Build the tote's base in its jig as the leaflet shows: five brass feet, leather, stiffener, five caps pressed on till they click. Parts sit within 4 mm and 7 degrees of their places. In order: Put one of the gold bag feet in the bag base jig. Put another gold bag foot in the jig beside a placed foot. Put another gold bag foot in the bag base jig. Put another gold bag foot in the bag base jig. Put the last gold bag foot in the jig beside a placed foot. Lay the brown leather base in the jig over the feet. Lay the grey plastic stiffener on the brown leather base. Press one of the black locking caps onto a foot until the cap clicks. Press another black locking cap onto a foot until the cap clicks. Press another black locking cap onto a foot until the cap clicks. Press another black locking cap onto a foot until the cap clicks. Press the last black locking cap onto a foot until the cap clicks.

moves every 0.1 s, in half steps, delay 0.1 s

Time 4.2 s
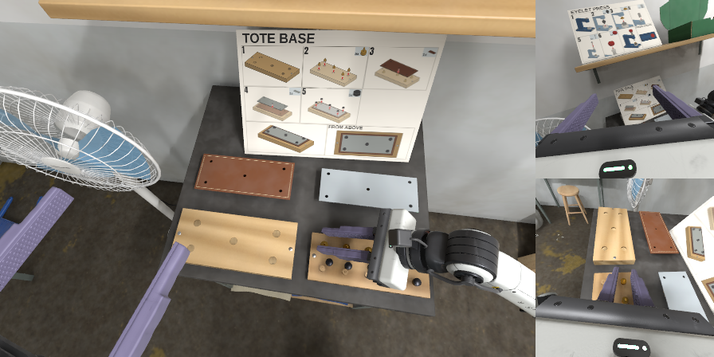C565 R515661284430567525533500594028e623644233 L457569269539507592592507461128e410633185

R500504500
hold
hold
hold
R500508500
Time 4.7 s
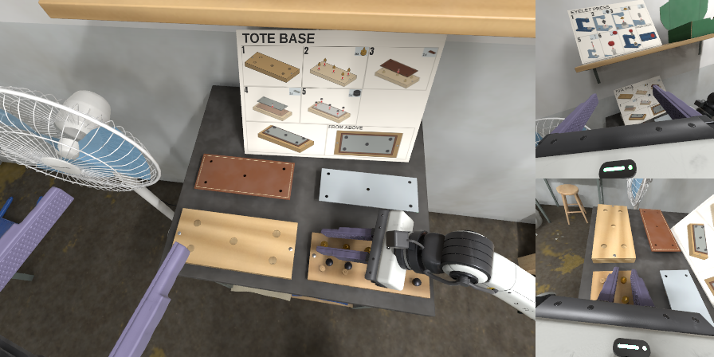C565 R515663284430567525533500594028e624644232 L457569269539507592592507461128e410633185

R501518501
R500522503
R500520503
R500514500
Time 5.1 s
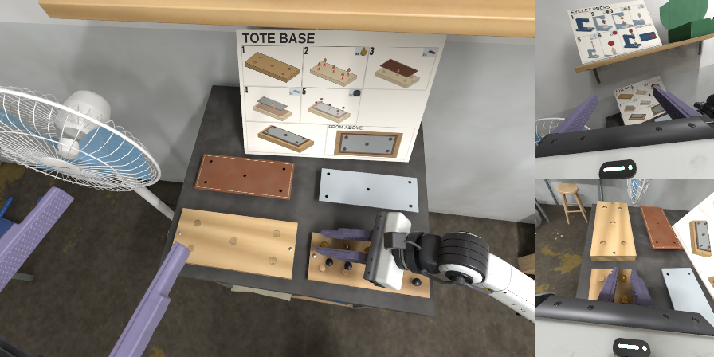C565 R515666284430567525533500594028e624645231 L457569269539507592592507461128e410633185

hold
R500500500
R500498500500500500472
hold
R500500500
hold
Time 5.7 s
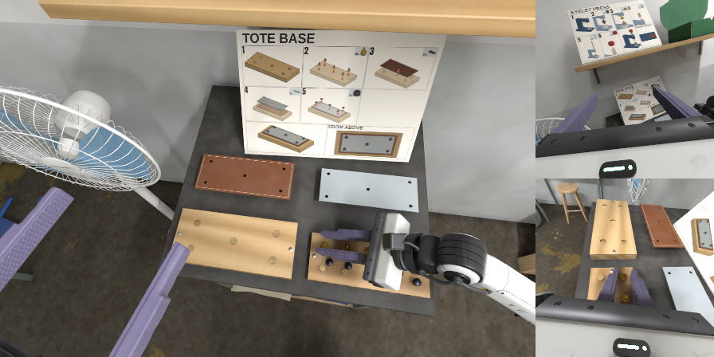C565 R515668284430567525533500594028e624645231 L457569269539507592592507461128e410633185

hold
hold
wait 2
R500490500
R499476501500498500500
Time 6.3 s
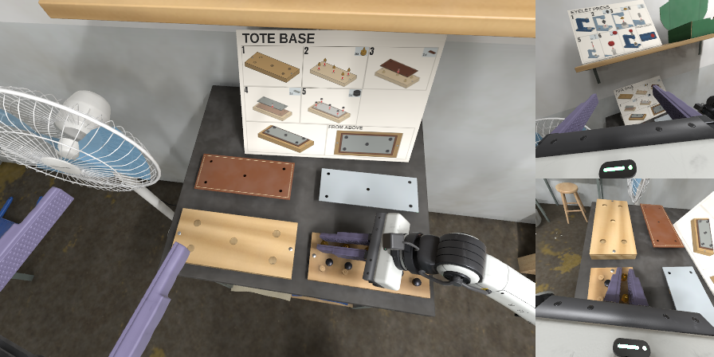C565 R515668285430567525533500594015e624645231 L457569269539507592592507461128e410633185

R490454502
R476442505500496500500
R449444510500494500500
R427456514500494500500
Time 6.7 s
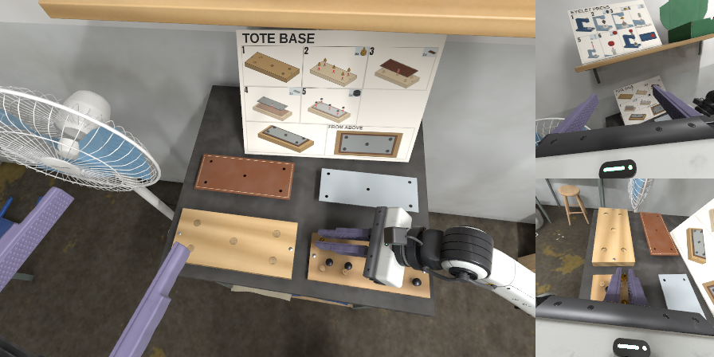C565 R512659285429567523531500595015e621644236 L457569269539507592592507461128e410633185

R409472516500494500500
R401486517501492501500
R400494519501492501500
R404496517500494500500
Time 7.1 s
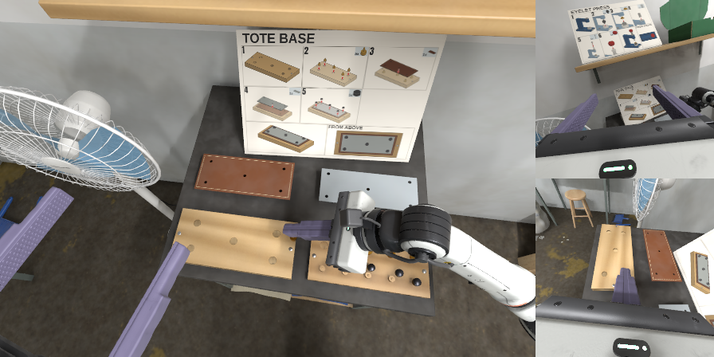C565 R494653288428567519526500597000e602643247 L457569269539507592592507461128e410633185

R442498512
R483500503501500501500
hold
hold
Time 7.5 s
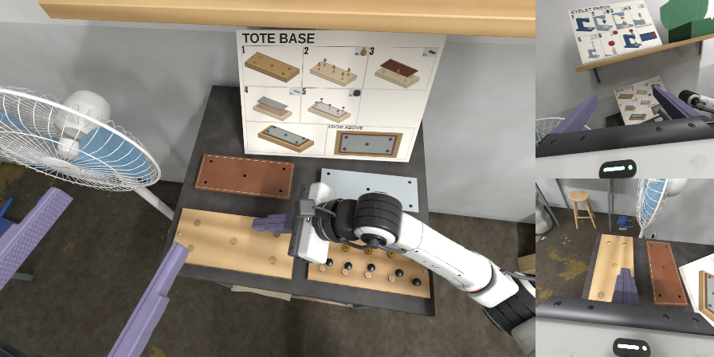C565 R480652291428567517523500597000e590642252 L456569269539507592592507461128e410633185

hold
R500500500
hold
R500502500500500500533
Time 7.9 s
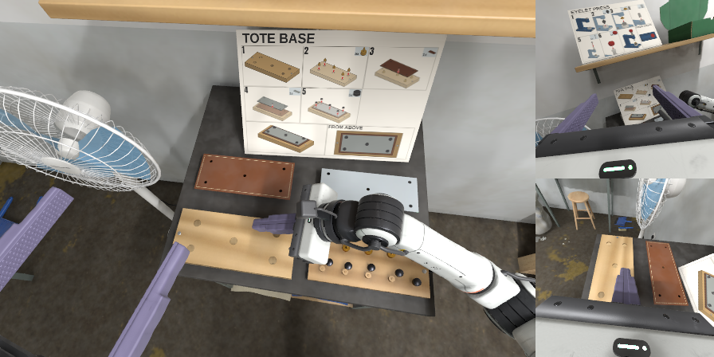C565 R481652290427567517523500597000e591642251 L457569269539507592592507461128e410633185

R501512499498500496500
R506520497497498492500
R517516494497498483500
R529510489495498473500
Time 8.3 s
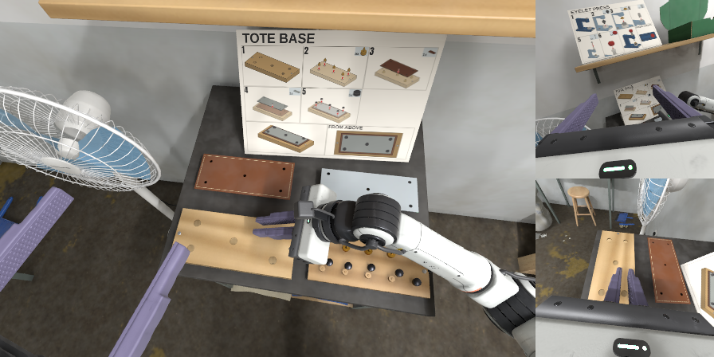C565 R481654290429569516523500597014e590642252 L457569269539507592592507461128e410633185

R539506485495496468500
R545502482492496465500
R549502480492496465500
R548504482493496463500
